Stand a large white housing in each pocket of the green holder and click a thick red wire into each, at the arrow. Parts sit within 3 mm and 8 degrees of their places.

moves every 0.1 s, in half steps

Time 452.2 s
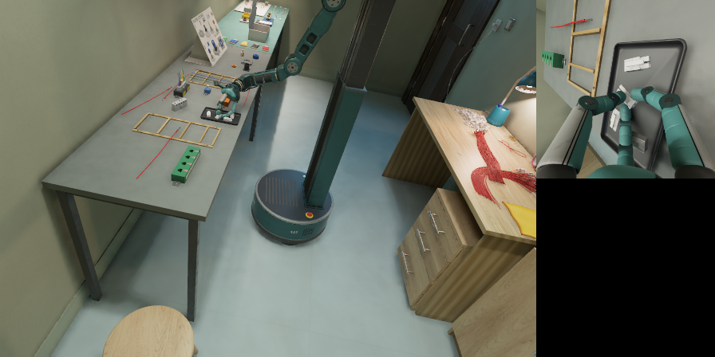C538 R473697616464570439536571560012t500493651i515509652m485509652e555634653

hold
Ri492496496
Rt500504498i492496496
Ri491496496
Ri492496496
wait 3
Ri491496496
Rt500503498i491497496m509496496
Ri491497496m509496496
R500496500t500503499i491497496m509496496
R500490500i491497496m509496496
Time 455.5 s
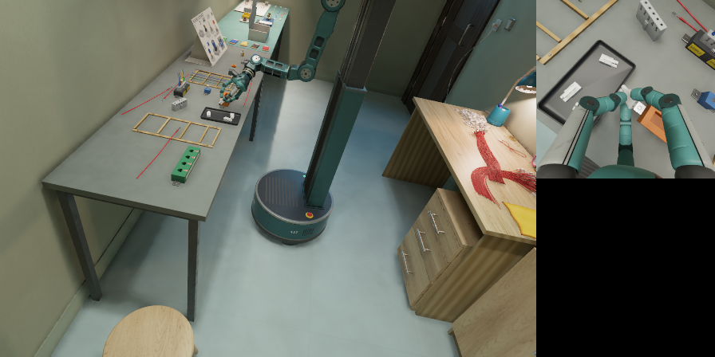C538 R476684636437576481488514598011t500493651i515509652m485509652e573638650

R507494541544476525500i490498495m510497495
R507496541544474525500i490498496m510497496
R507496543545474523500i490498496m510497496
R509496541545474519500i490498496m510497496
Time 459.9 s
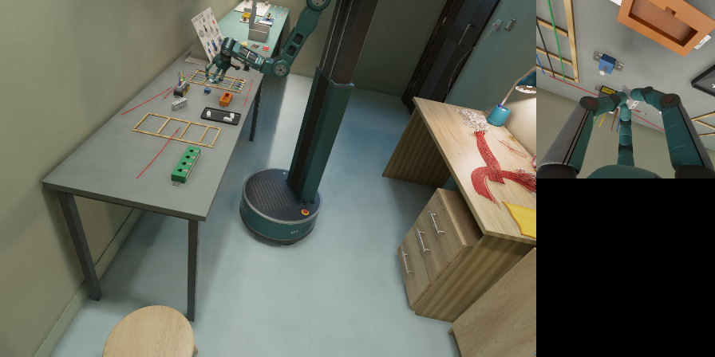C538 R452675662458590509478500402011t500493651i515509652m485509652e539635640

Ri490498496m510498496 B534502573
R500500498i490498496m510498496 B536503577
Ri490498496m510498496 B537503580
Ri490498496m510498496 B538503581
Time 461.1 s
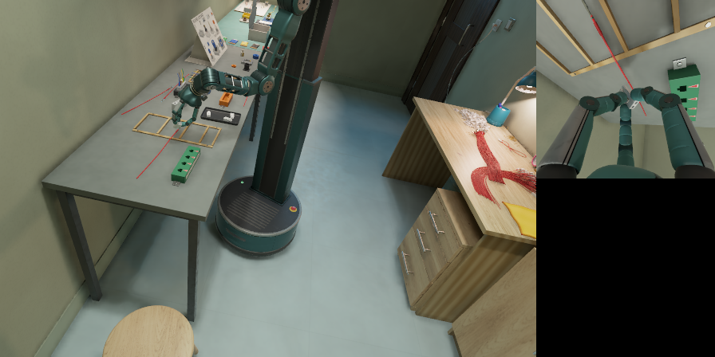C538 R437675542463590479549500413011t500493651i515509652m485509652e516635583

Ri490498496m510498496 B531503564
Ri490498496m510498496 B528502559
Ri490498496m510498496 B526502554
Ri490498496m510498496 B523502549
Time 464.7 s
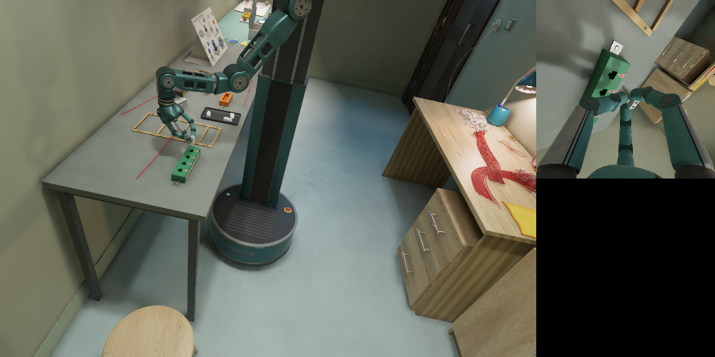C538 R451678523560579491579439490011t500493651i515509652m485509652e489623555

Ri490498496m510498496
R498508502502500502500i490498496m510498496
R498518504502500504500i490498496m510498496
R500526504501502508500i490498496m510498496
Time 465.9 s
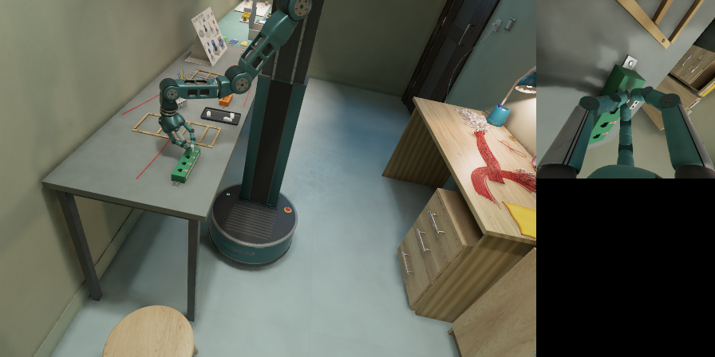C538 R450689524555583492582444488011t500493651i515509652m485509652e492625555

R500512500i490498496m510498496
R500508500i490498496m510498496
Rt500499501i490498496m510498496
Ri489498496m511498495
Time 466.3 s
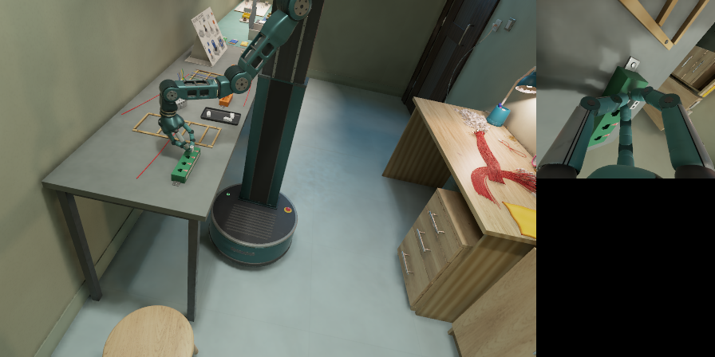C538 R450691524555583492582444488009t500496650i515509652m485509652e491624555

Ri489498496m511498495
R500500500i489498496m511498496
Ri489498496m510498496
Ri489498496m510498496
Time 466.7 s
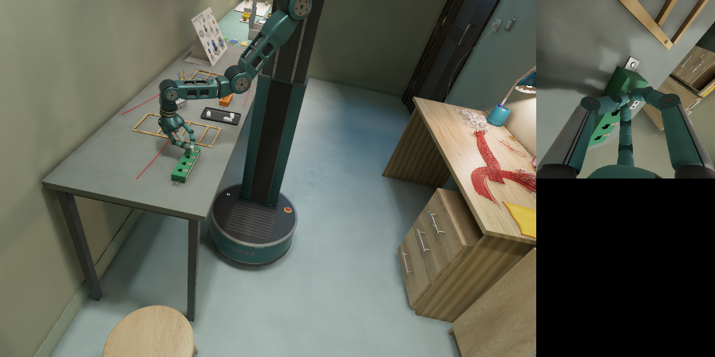C538 R450691524555583492582444488009t500495651i515509652m485509652e491624555

Ri489498495m511498495
Ri489498495m511498495
R500500500i489498495m511498495
Ri490498496m510498496
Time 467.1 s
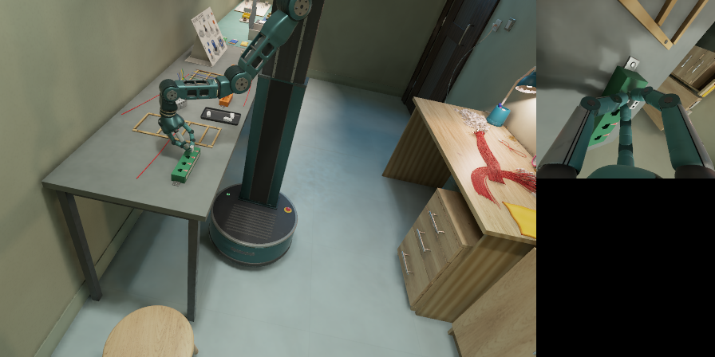C538 R450691524555583492582444488010t500495651i515509652m485509652e491624555

Ri490498496m510498496
Ri490498496m510498496
R500502500t500499500i493499497m507499497
R502504500t500499500i498500499m502500499
R502506500i501500500m499500500
Rt500498501i501501500m499501500
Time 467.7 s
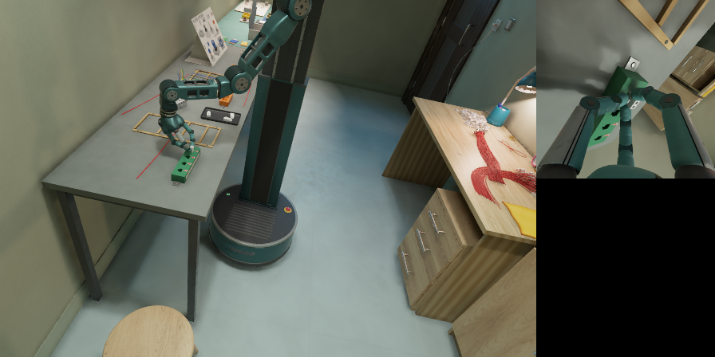C538 R450691524555583492582444488011t500496650i516509652m484509652e491624555

Rt500496501i501501500m499501500
Rt500495502i502501500m498501500
Rt500486502i505503500m494503500
Rt500479503i505503500
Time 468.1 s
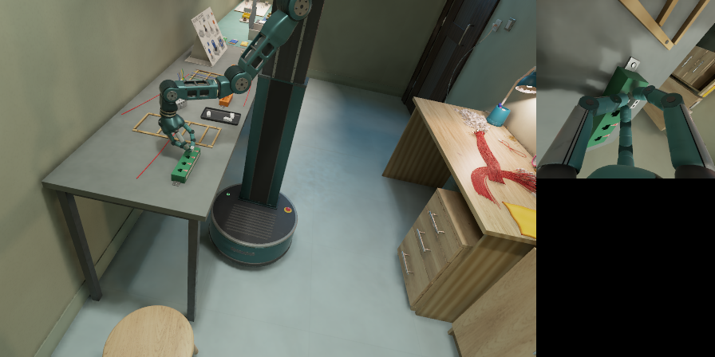C538 R450691524555583492582444488015t500495649i519511652m481511652e491624555

Rt500476504i503502500m497502500
R500504500t500475505i500500501m500500501
Rt500476506i498499500m502499500
Rt500476507
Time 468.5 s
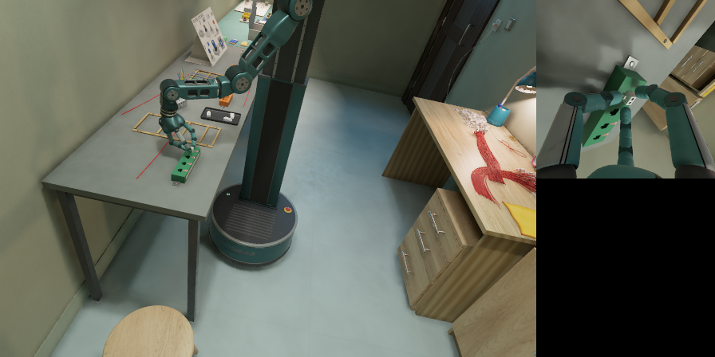C538 R450690524555583492582444489026t500485646i521512653m479512653e491624555

R498506500t500476509m502499500
R498506500t500475510
R498504500t500474510
R496500500t500473509
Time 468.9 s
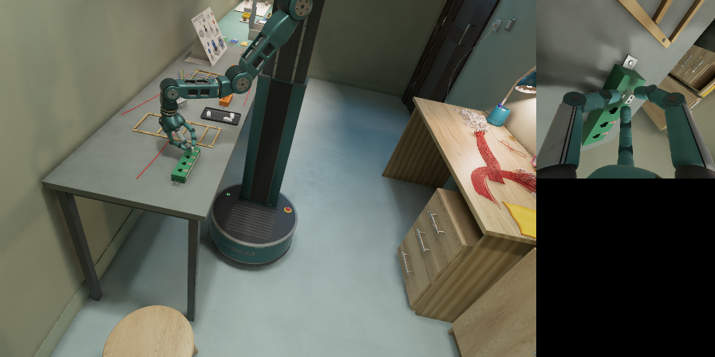C538 R450689524555583492582444489026t500482649i520512652m481511653e492624555

R494494502t500473508
R492488501t500474507
R492474499t500509499
R490462501t500519496
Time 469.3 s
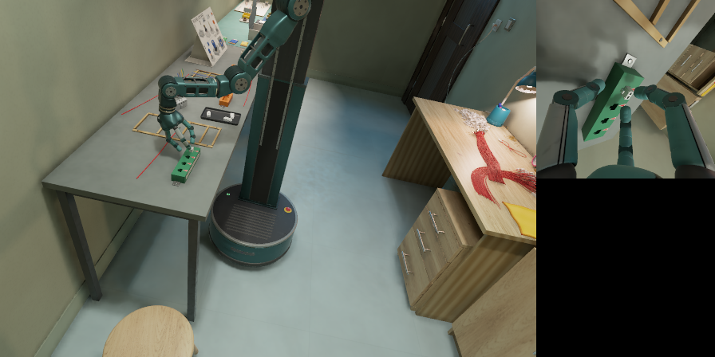C538 R449686524555583492582444488041t500458657i520512652m481511653e491624555

R490460503t500519496
R490466501
R492478499t500504499
hold
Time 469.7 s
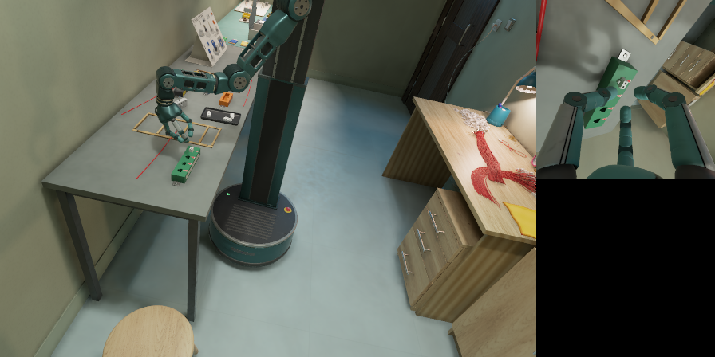C538 R447679524555583492582444488029t500477653i520512652m481511653e489623555

hold
hold
R506500526506510506500
R510502557513522515500
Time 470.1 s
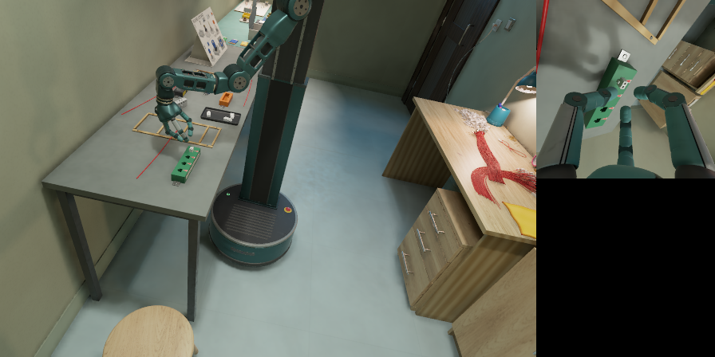C538 R447679526553584492583446485029t500477653i520512652m481511653e491624556

R517506585519534519500
R519506603525540524500
R519506611526544526500
R519506613526544526500
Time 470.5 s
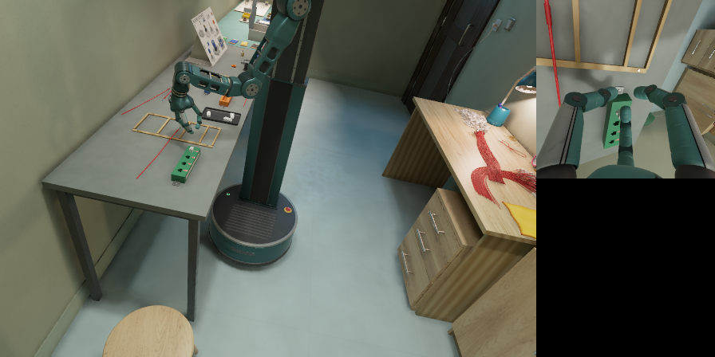C538 R450680544538592493583462458029t500477653i520512652m481511653e505633565

R519508611528544526500
R519508611528544526500
R519508611528544526500
R519508611528544526500
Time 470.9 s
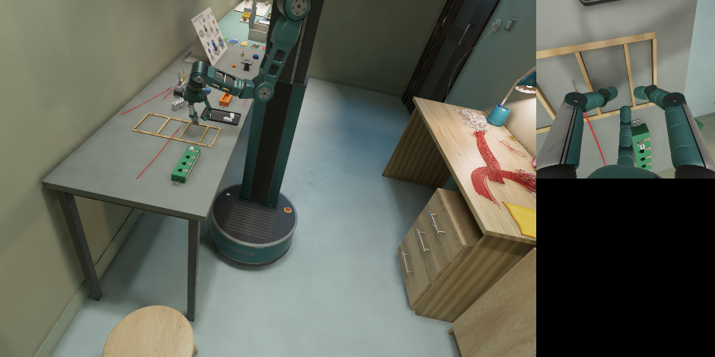C538 R454682572516599504565492424029t500477653i520512652m481511653e519637572

R519508609528542526500
R517510611528544526500
R517510611528544526500
R515510605529542524500
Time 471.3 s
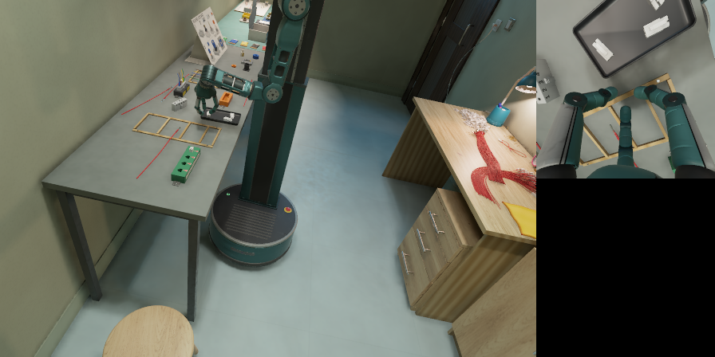C538 R457683594502598518539516410029t500477653i520512652m481511653e528638576

R512508587523534520500
R508506563517524515500
R506504534511514509500
hold
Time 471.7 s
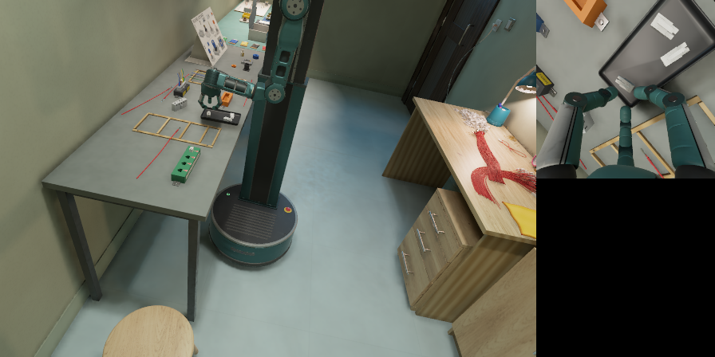C538 R460684611495594533514534407029t500477653i520512652m481511653e531639576

hold
hold
hold
R495510508506500500500t500503500i498499500m503498500
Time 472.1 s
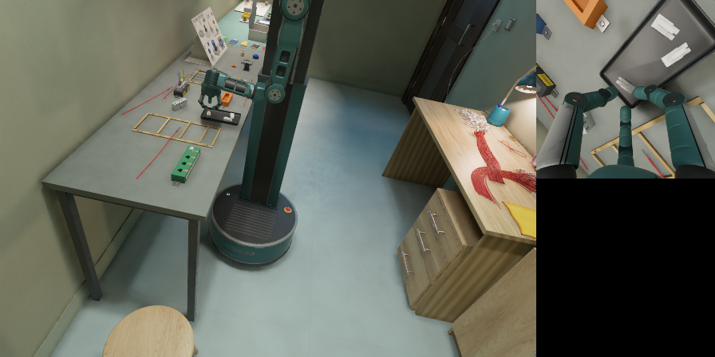C538 R460685611495594534514535407029t500477653i520512652m481511653e531639576

R493520516514498503500t500502499i497499499m503498499
R493528518518498503500t500506498i493496497m507496497
R495530518516498503500t500504500i496498500m504498500
R497526512510500503500
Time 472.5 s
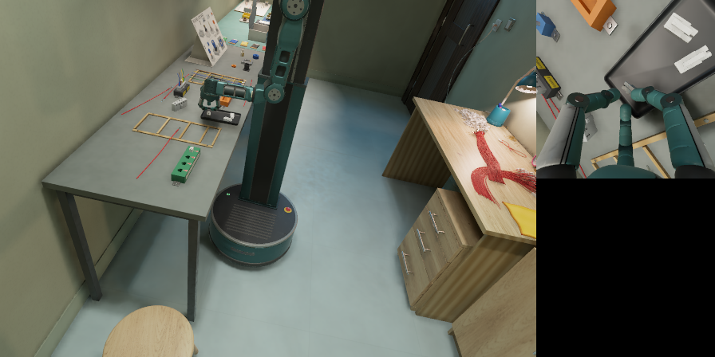C538 R458689615493590543514544411019t500482651i516509651m485508651e530638576

R500522506t500502501i499499501
R500518502502500500500m502499499
R500516502t500505498i494497497m507496497
Rt500501500i499500500m501499500
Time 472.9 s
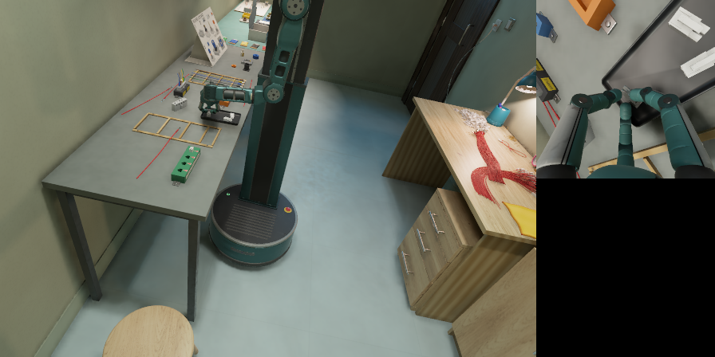C538 R458694616493588546514547413014t500485652i514508652m487507652e529638576

Rt500503499i497498499m504498499
R500500500t500498501i502501502m497502502
Rt500503501i498499501m502499501
Rt500503501m502499501
Rt500505500i497498500m504498500
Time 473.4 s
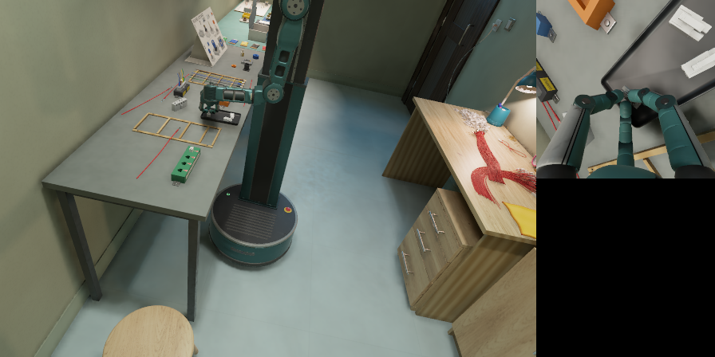C538 R458694616493588546514547413008t500487653i511507652m490506652e529638576

Rt500505500i496498500m504498500
Rt500505500m504498500
Rt500505500i496498500m504498500
Ri496497500
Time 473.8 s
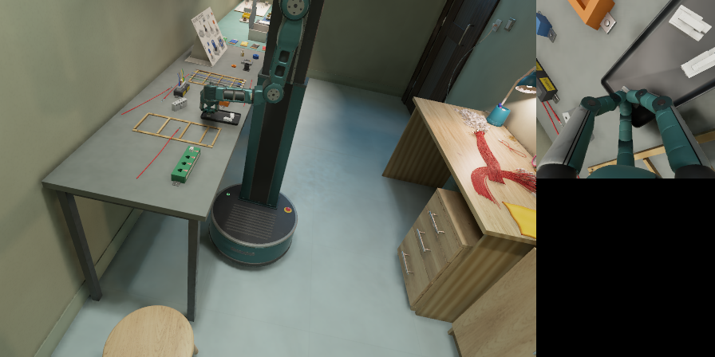C538 R458694616493588546514547413001t500492654i509505653m493504653e529638576

Rt500502499i497498500m502499499
Rt500507497i494497497m507496496
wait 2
R504502504t500506497
R509500509
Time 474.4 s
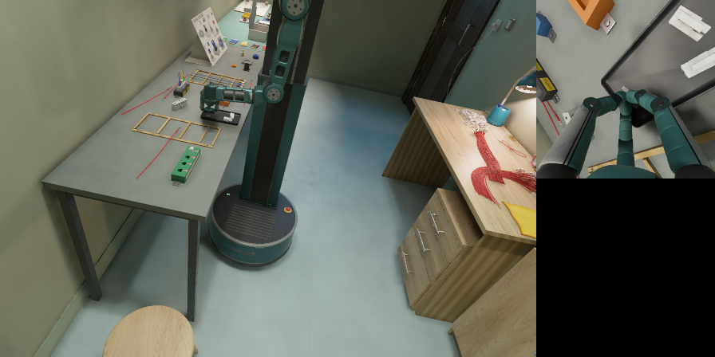C538 R458694616493588546514547413000t500493654i508504653m493504653e530638576

R515500511
R517500511t500505497i495497497
R517500511
R517500511
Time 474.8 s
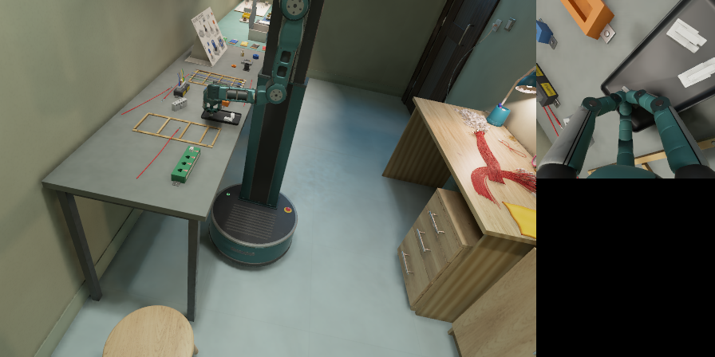C538 R462694619493588546514547413000t500493653i507504653m493504653e533639576

R517500511
R515500509t500505497m506497496
R510500507
Rm506497497
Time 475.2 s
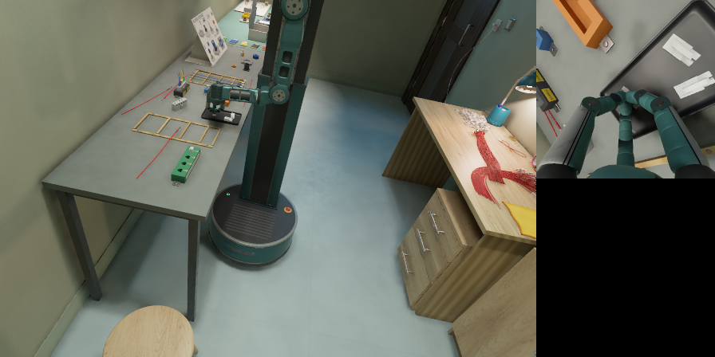C538 R465694621493588546514547413000t500493653i507504653m493504653e536639576

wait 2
Rt500503498i497498498m504498498
R498502500t500497499i501501499m499501499
Rt500491499i506503499m493504499
Rt500490500i507504500m491505500
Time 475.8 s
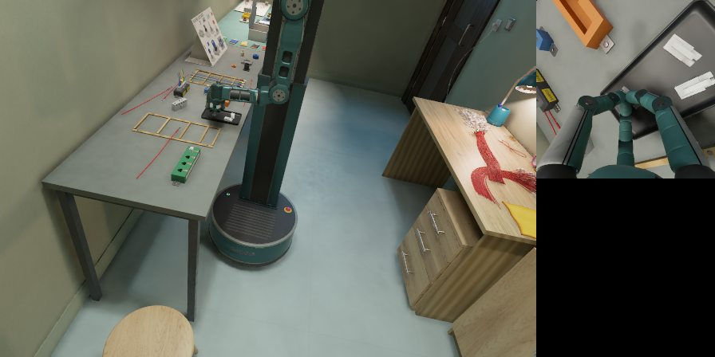C538 R465694621493588546514547413001t500491652i508505652m493504653e536639576

Rt500493500
hold
R502498500t500496500i506503501m495503500
R502496500t500494500i508505501m495503500
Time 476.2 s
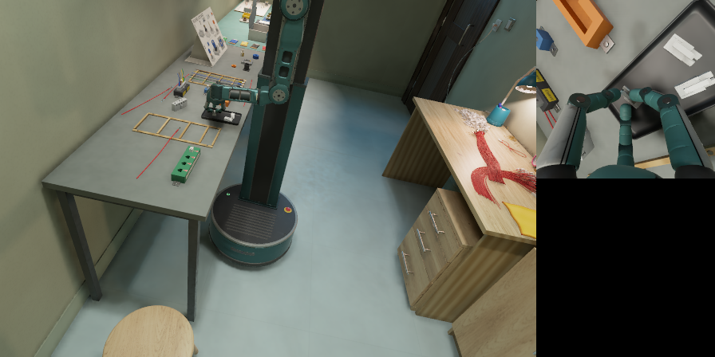C538 R465694621493588546514547413019t500482652i514508652m484509653e536639576

R500492500t500495500
R500484500t500498500i503502500
R501480492508500501500i500500499
R503484482518500503500i499499500
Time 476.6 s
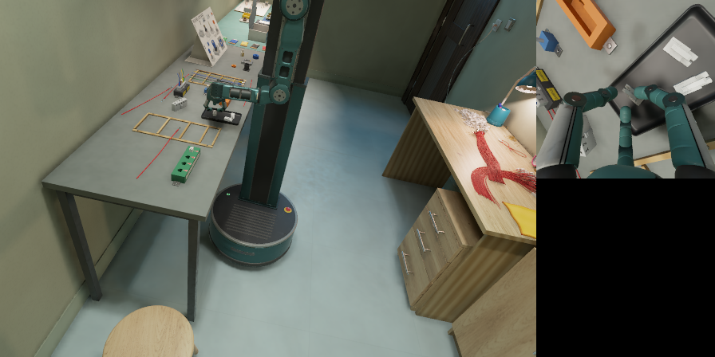C538 R465691620492587548514549414029t500477652i520512652m480511653e537638576

R504492474526500504500
R506496472530500504500m501500500
R504498470530500506500
R504498470530500506500
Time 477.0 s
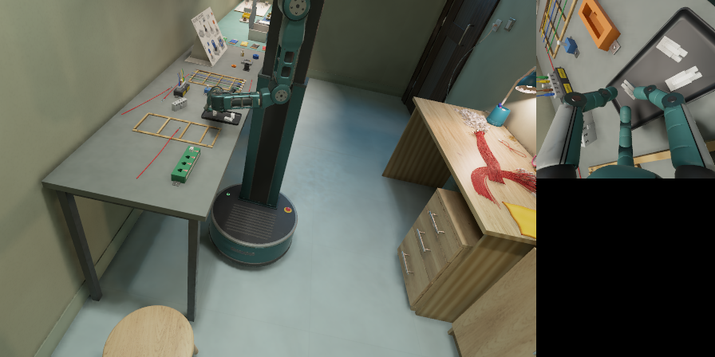C538 R466689616490577563512564424029t500477652i519511653m480511653e536639577

R504498474528500504500
R503500482520500503500
R503500490512500501500
R502500496
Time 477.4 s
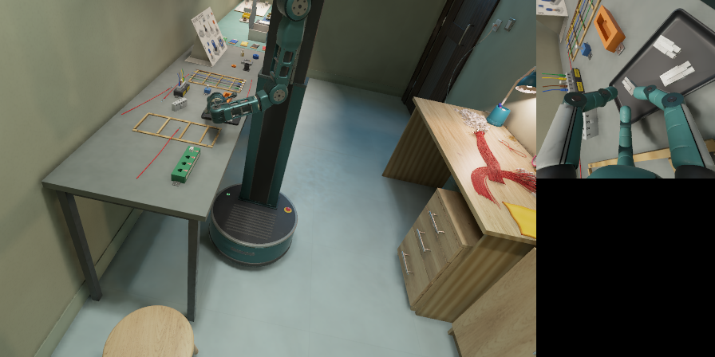C538 R466689611487564576510577437028t500477652i519511653m481511653e532639576

hold
R500500500
hold
R498502506500502500500
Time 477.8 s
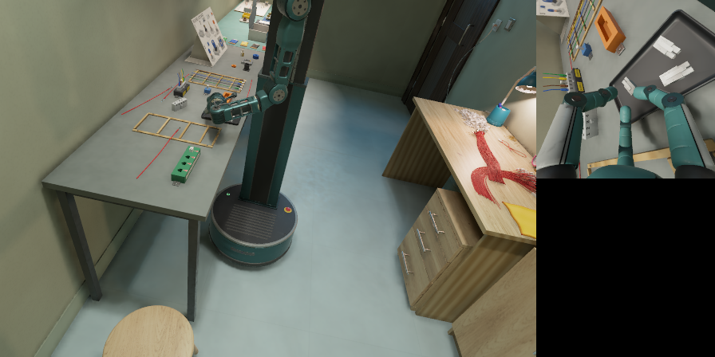C538 R466689611488563577510578438028t500477652i519511653m481511653e532639575

R497508516
R496514524500504502500
R496520530
R496522526500502500500
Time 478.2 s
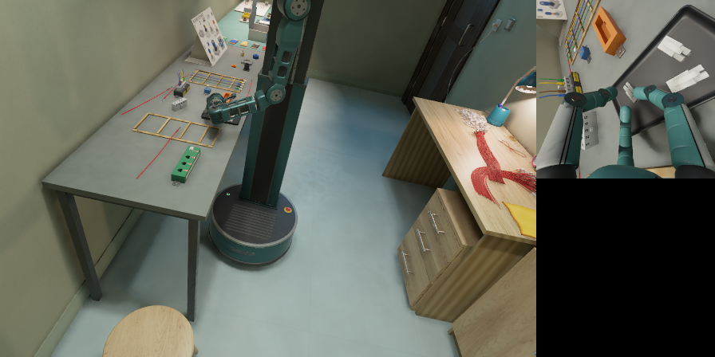C538 R466692616489563577508578438028t500477652i519511653m481511653e530638575

R499520514
R500518506
R500516502
R500512502
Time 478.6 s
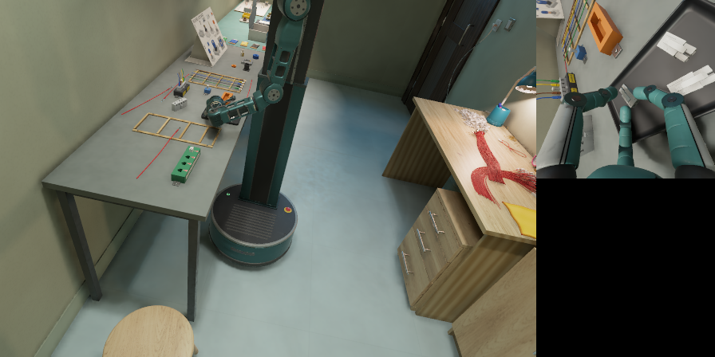C538 R465696618489563577508578438028t500477652i519511653m481511653e528638575

hold
hold
R500502500t500503500i497498500m503498500
Rt500505500i495497500m505497500
R500502500
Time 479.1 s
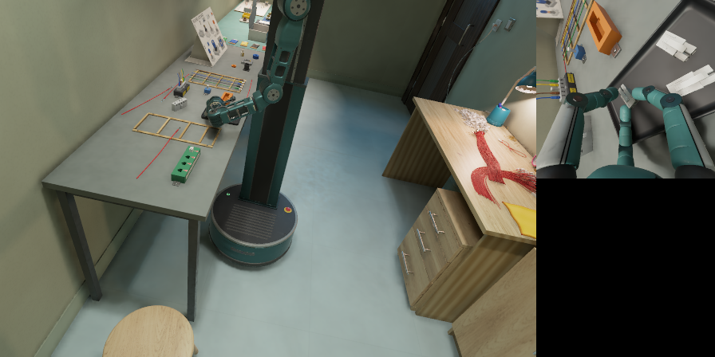C538 R465696618489563577508578438024t500479652i518510653m482510653e527638575

Rt500505500i498499500m502499500
Rt500505500i500500499m500500499
Rt500505500
Rt500505500
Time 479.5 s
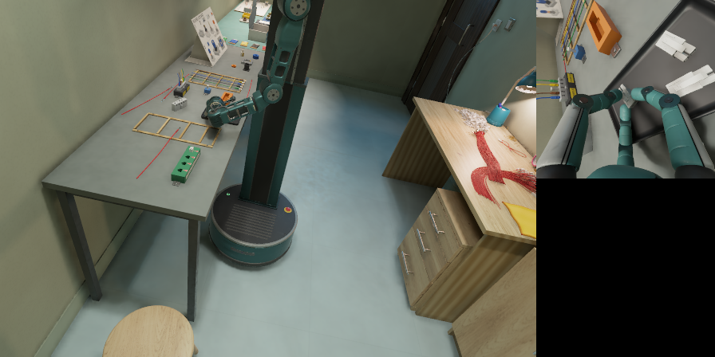C538 R465697618489563577508578438018t500486652i516509652m484509653e527638575

Rt500505500
Rt500505500
Rt500505500
Rt500505500
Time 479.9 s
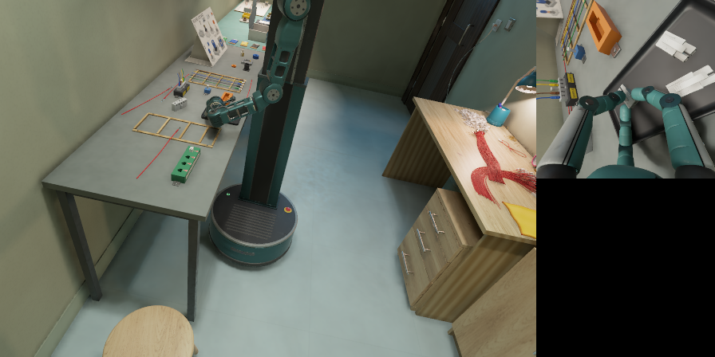C538 R465697618489563577508578438014t500492653i517510652m483510652e527638575

Rt500502498i496498498m504498498
Rt500504497i492496497m508496497
R500502500
Rt500505497i492496496m508496496
Rt500505497i492496496m508496496
hold
hold
Rt500504498
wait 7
R500500500
R500494500
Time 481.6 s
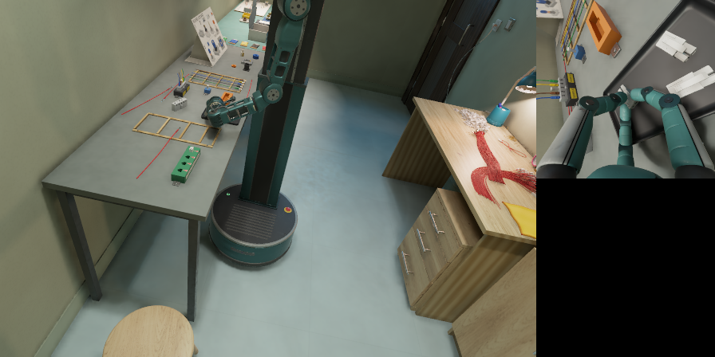C538 R465697618489563577508578438011t500493651i515509652m485509652e527638575

R500486500i491496496m509496496
R500476500t500503499i491496496m509496496
R500468500i491496496m509497496
R500464500i491497496m509497496
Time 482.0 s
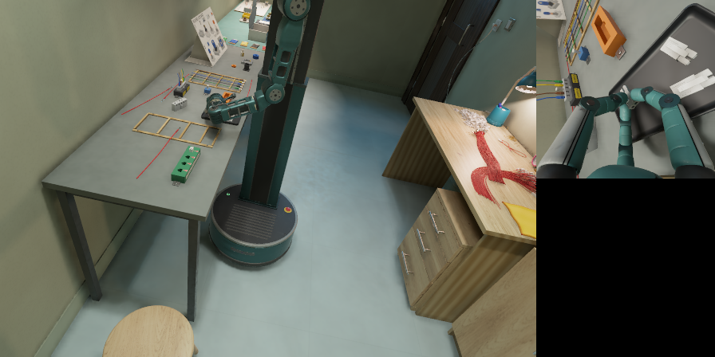C538 R465693618490563577508578437010t500494651i515509652m485509652e530638575

R500464500i491497496m509497496
R500478500i491497496m509497496
R500492500i491497496m509497496
Ri491497496m509497496
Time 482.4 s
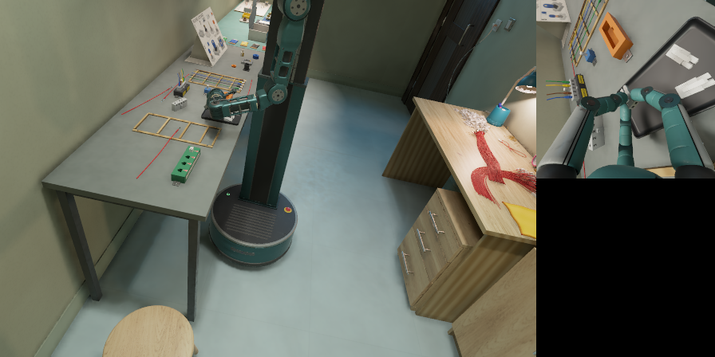C538 R465687618490563577508578437010t500494651i515509652m485509652e532639576

Ri491497496m509497496
R498498496t500502499i491497496m509497496
R498492474490496503500i491497496m510497496
R496488444476492504500i490497496m510497496
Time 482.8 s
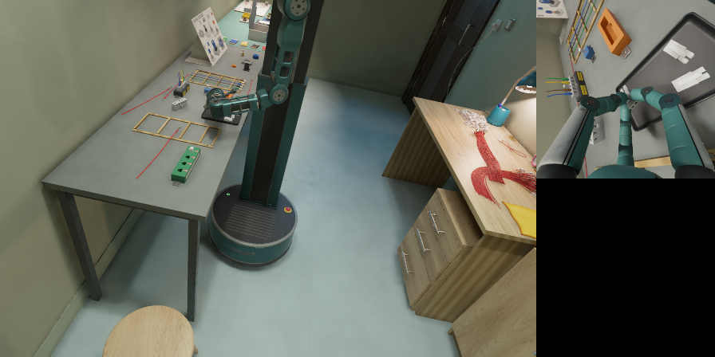C538 R465686614487567573508574434010t500494651i515509652m485509652e533639576

R496482414464486506500i490497496m510497496
R495476393455482507500i491497496m510498496
R495474385451480507500i490497496m510498496
R493474383449480507500t500501499i490497496m510498496
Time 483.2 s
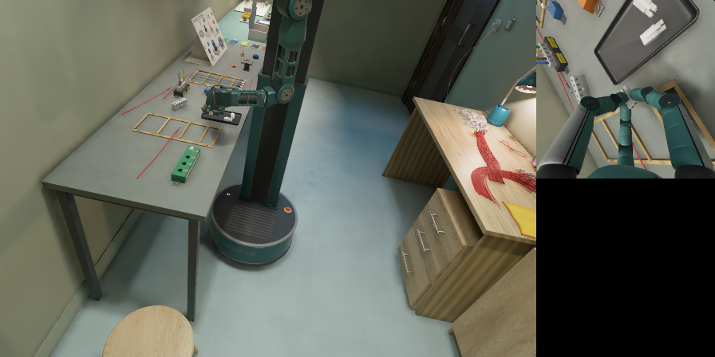C538 R464682593476583550514554417010t500494651i515509652m485509652e539638579

R491476383447482509500i490497496m510498496
R491476383447482509500i490497496m510498496
R491476383449480509500i490498496m510498496
R491478387451480507500t500501500i490498496m510498496
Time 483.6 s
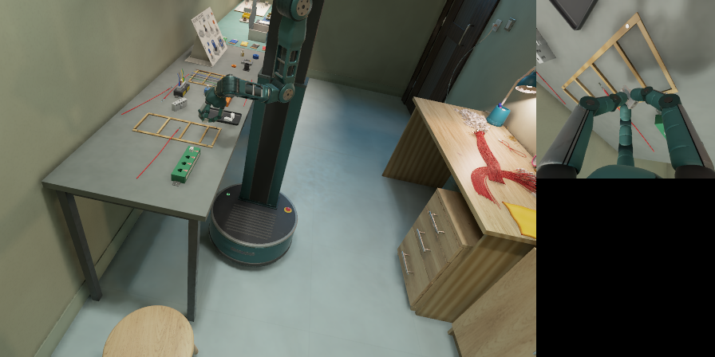C538 R461677564465593507526517405010t500494651i515509652m485509652e539638580

R492482405460484505500i490498496m510498496
R494486431470490504500i490498496m510498496
R496492464482494503500i490498496m510498496
Ri490498496m510498496
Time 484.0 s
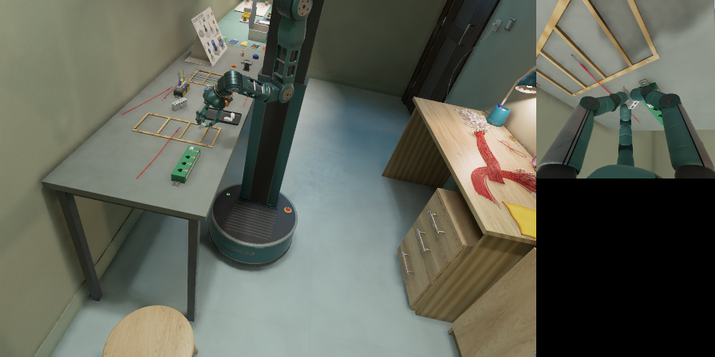C538 R460674551463592487533500406011t500494652i515509652m485509652e538638580

Ri490498496m510498496
Ri490498496m510498496
Ri490498496m510498496
R500490500i490498496m510498496e500490500
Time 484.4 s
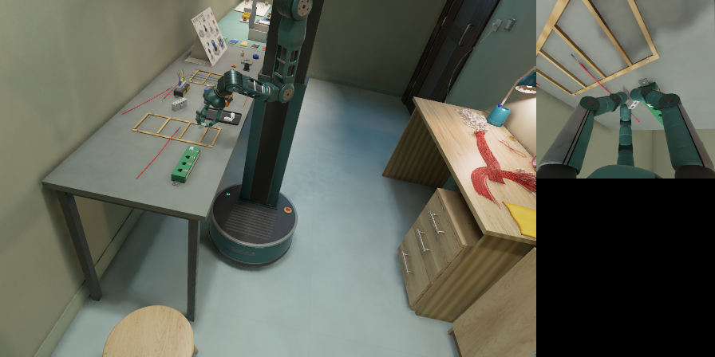C538 R460674551463592487533500406011t500494652i515509652m485509652e539638580

R500474500i490498496m510498496e500474500
R500458500i490498496m510498496e498462500
R500450500i490498496m510498496e498458498
R500450500i490498496m510498496e498458498
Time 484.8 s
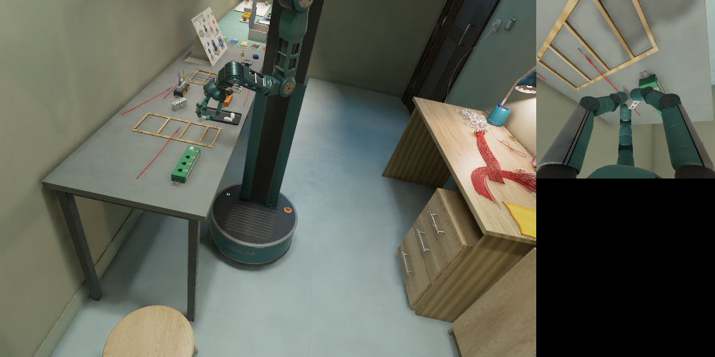C538 R460664551463592487533500406011t500494652i515509652m485509652e538631580

R500458500i490498496m510498496e500458500
R500470500i490498496m510498496e502458502
Ri490498496m510498496e504474502
Ri490498496m510498496
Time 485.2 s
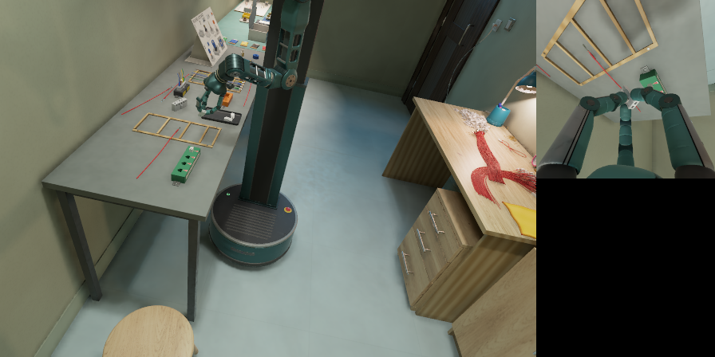C538 R460659551463592487533500406011t500494652i515509652m485509652e539623580

Ri490498496m510498496
Ri490498496m510498496
Ri490498496m510498496
Ri490498496m510498496
Ri490498496m510498496 B501500495
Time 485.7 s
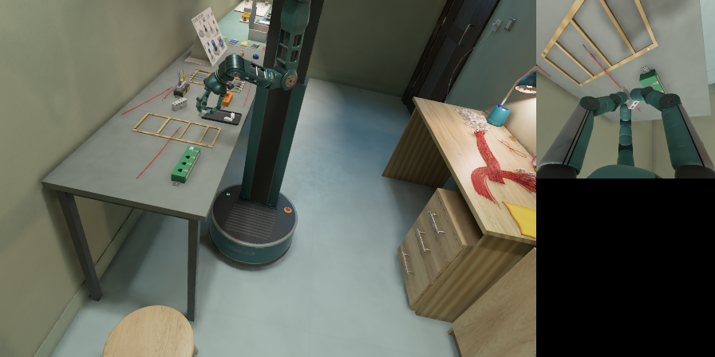C538 R460659551463592487533500406011t500494652i515509652m485509652e539623580

Ri490498496m510498496 B503500485
Ri490498496m510498496 B505500473
R498500500i490498496m510498496 B507500463
Ri490498496m510498496 B509500454
